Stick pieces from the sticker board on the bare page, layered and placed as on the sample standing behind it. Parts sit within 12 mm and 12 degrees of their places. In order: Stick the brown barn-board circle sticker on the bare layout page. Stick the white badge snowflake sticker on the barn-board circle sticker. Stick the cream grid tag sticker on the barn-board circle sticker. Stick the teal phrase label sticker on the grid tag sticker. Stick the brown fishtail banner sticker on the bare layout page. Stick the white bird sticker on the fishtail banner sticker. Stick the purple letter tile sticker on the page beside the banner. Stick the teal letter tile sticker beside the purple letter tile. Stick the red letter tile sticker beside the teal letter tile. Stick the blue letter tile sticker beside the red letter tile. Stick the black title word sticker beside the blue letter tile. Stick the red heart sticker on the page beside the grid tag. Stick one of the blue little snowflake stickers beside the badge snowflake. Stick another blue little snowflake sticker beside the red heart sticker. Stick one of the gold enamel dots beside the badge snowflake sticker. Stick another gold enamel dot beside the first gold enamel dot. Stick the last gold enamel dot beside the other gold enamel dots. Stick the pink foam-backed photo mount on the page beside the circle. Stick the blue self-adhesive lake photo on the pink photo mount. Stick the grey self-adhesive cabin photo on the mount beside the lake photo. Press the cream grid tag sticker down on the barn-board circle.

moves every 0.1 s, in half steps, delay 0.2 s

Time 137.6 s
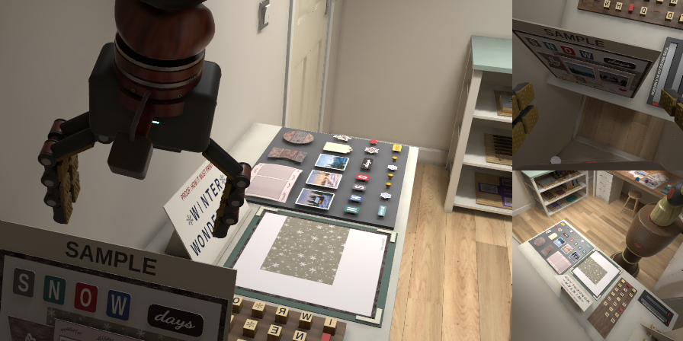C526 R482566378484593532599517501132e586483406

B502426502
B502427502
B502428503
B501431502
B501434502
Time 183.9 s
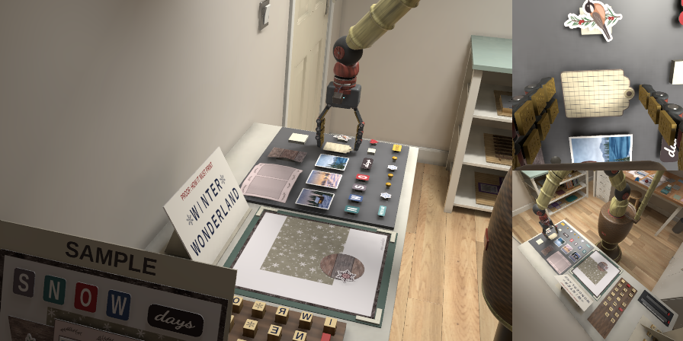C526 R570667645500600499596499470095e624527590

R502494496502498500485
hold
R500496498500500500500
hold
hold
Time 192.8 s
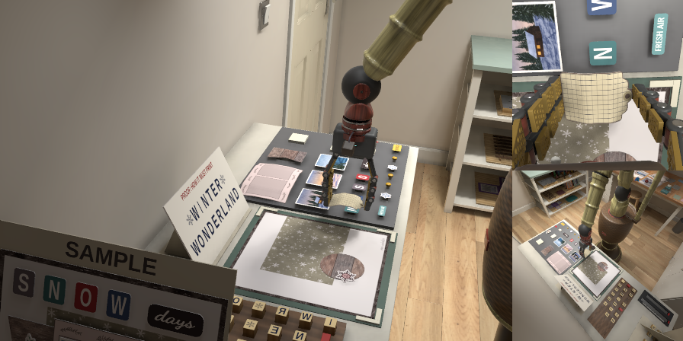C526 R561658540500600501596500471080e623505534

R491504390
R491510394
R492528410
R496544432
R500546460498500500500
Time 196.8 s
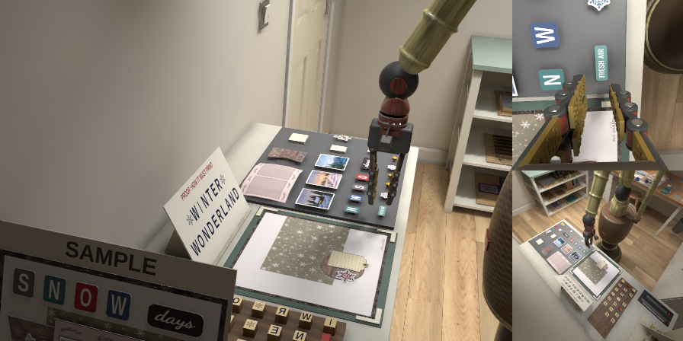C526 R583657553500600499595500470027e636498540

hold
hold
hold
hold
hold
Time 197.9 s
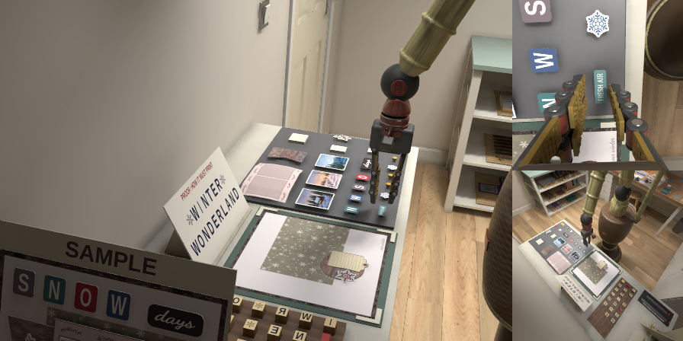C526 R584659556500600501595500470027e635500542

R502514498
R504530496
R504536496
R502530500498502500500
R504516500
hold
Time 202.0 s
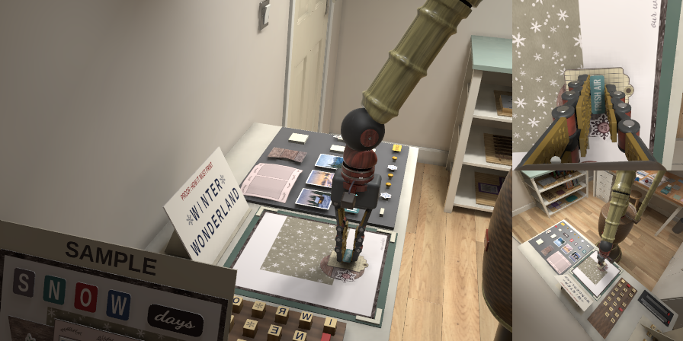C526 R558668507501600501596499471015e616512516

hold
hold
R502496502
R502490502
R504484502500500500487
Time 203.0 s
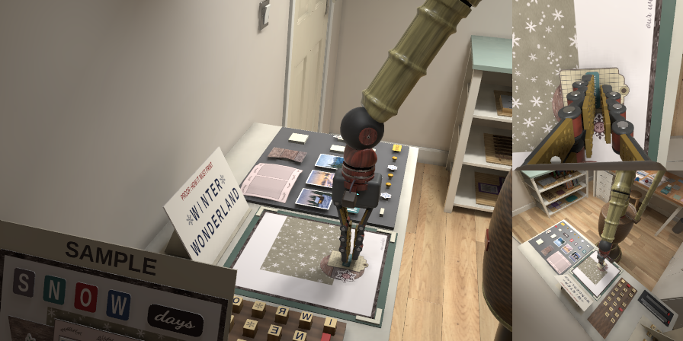C526 R559667507504600499596496471007e616512517

R502504502
R504504502
hold
hold
R504484506
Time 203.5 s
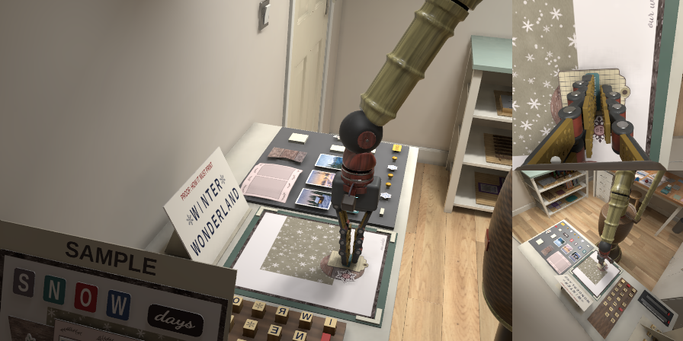C526 R559668507503600499596496471006e615513517

R503464514500500500540
R496440534500500500540
R489430557500500500540
R483444581500502500540
R482468597500502500540
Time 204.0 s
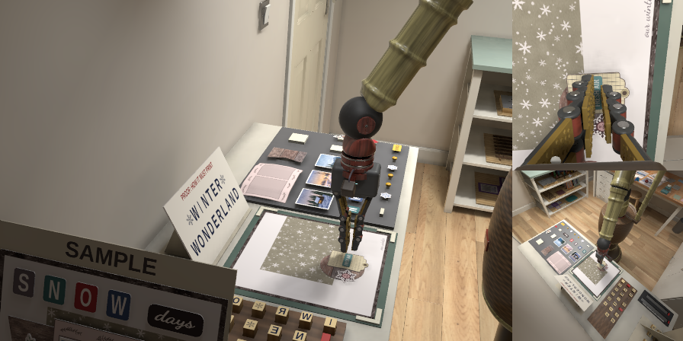C526 R558658513503600499596497471013e620507521

R478488606502500500540
R477494608502500500540
R477498608502500502540
R479496608502500502540
R479498610502500502540
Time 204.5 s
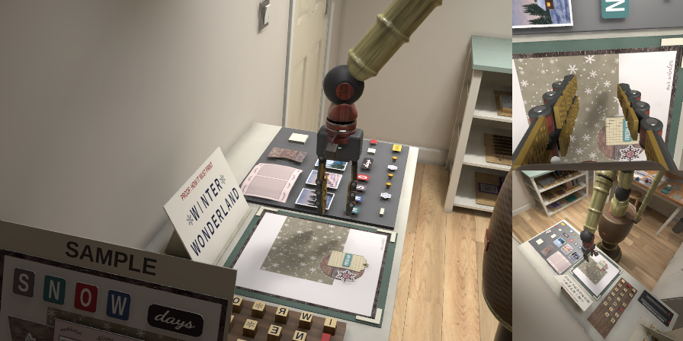C526 R551655540503600499595497470056e619507534

R477496610502500502540
R479498608502500502537
R479498608
R479498608
R477496608
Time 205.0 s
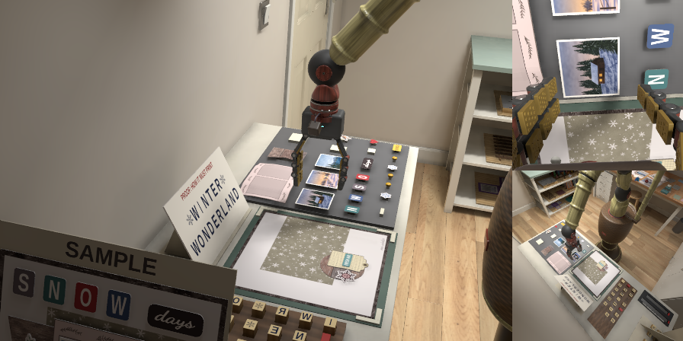C526 R545655568502600499595498470100e616511548

R479498608
R477498608502500502500
R477498608
R479498608
R479502608502500502500
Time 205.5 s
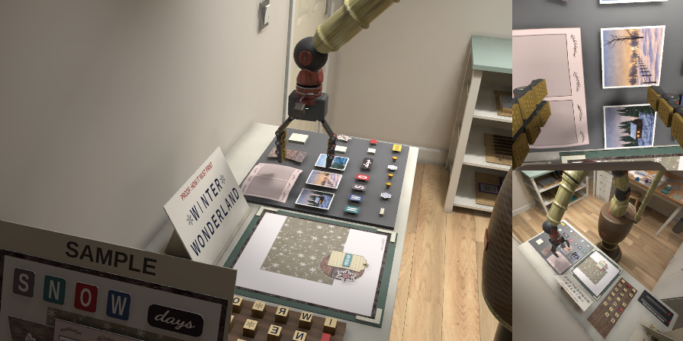C526 R538655597502600499595498470110e612519563

R478508606
R478518600502500502500
R480524591
R486524571502500504500
R491516547
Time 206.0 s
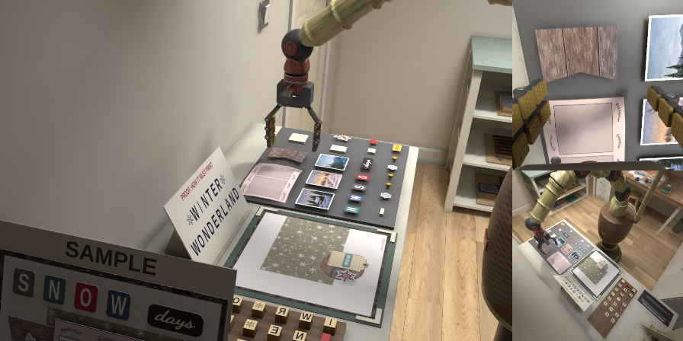C526 R532659624502600499595498470110e607533577

R497506522
hold
hold
hold
hold
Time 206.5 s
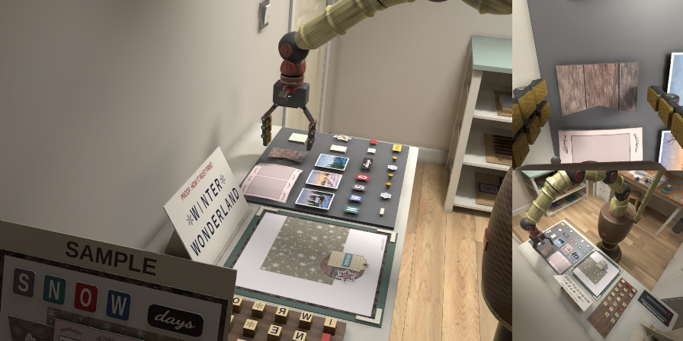C526 R531661631500600500595500470110e606537581

R500498498
R500504496
R500518494
R500528494
R500530494
R500520496
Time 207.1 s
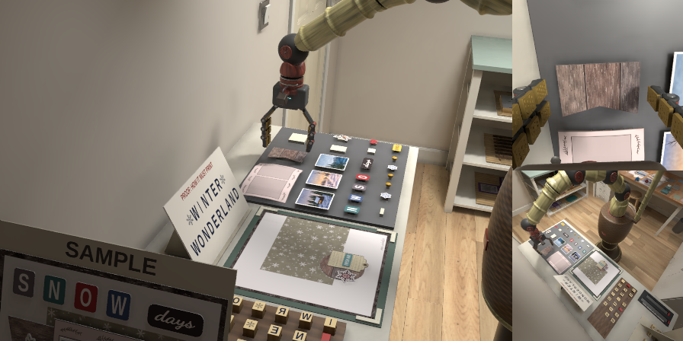C526 R531664630500600500595500470110e605539581

R502506498
hold
hold
R502496498500500500485
hold
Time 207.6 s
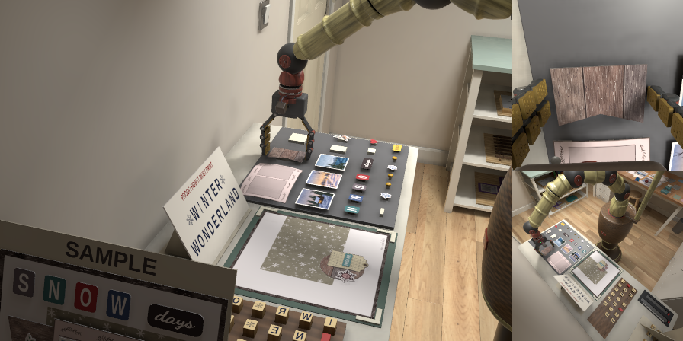C526 R531668630500600500595500470110e605541582

hold
hold
hold
hold
hold
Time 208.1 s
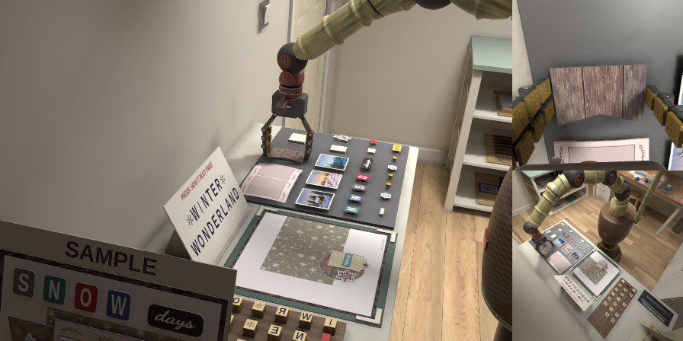C526 R531668630500600500595500470100e605541582

hold
hold
hold
hold
hold
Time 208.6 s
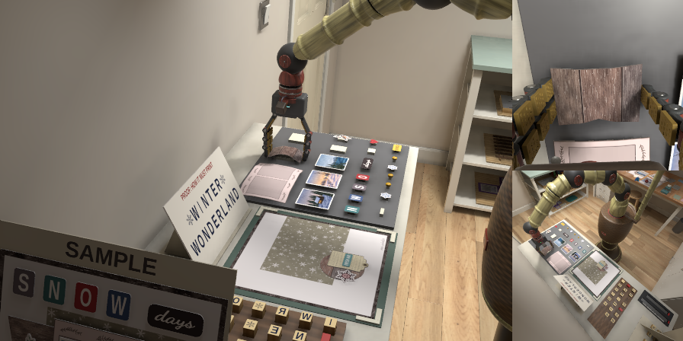C526 R530668630500600500595500470095e605541582

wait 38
R502488498
R502476498
R500464498
R502456498
R502462498
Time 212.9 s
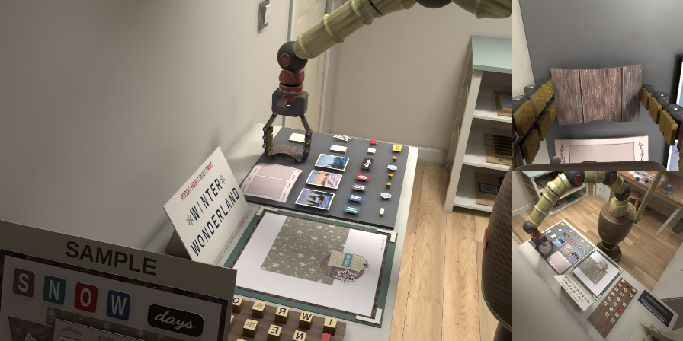C526 R531666630500600500595500470095e605539581

hold
hold
hold
hold
R502494496
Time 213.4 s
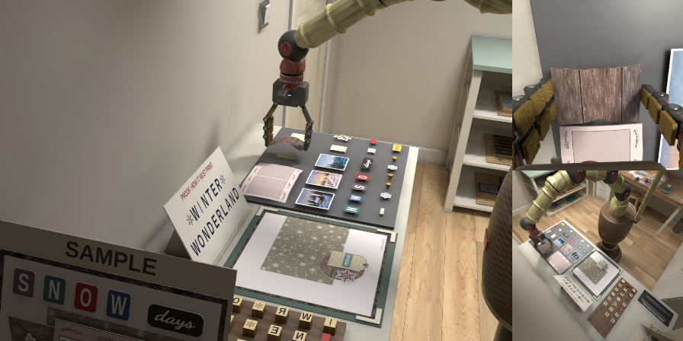C526 R531660630500600500595500470095e606536581

R502494494
R502494494
hold
hold
hold
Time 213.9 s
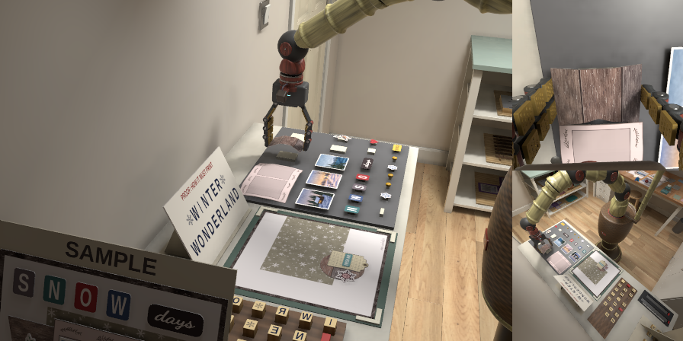C526 R530660629500600500595500470095e606536580

R501494484
R502492464
R500486436
R501484416
R506484397
R513486389
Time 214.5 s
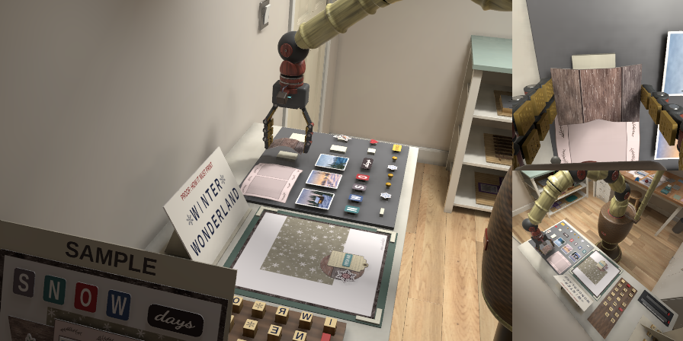C526 R530659620500600500595500470095e607531574

R523490386
R531494388
R533496388
R527496388
R515498387
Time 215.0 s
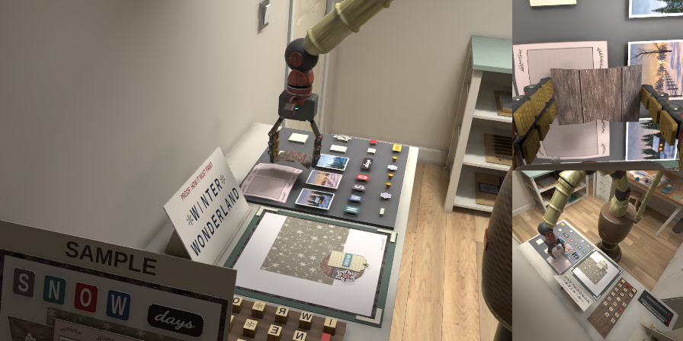C526 R535657592500600501595501470095e610519558

R503500386
R491500386
R487500387
R485500389
R487500389
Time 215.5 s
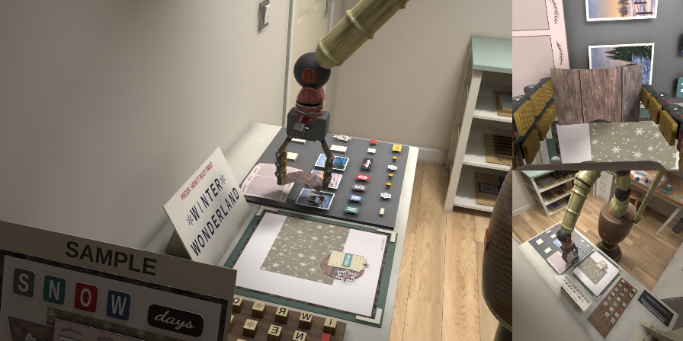C526 R536658561500600501595500470095e610515543

R487502389
R487500387
R485500389
R485500389
R485500389
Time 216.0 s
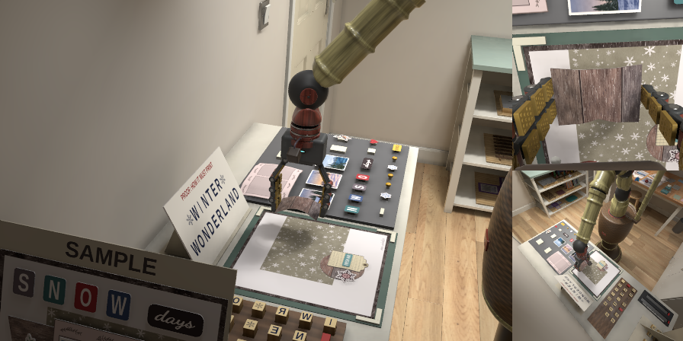C526 R532659531500600501595500470095e608516528

R485500387
R485502389
R485508393
R490528408
R494546428
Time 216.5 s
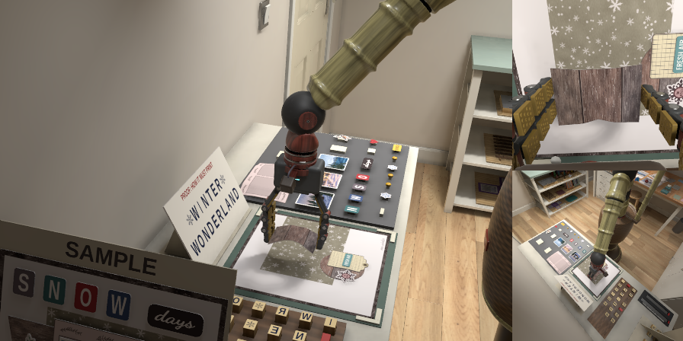C526 R528660504500600501595500470095e605519516

R497548456
R501534480500500502510
R504516496
R504502500
R502498502498500500500
